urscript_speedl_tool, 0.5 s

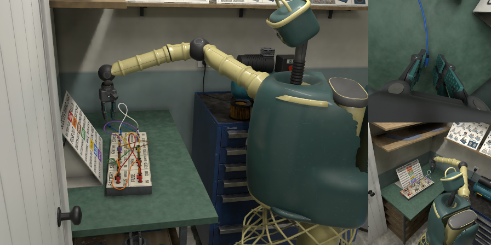R -368 741 1833, 1 100 -1, -92 0 -40, 26. Base. Camera 813, 1 38 92, 100 -4 0

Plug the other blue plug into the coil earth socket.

speedl(in_tool([0.001, -0.003, 0.021, 0.00, -0.01, -0.03]), a=5)
rq_move(196)
set_base([0.000, 0.000, 0.000])
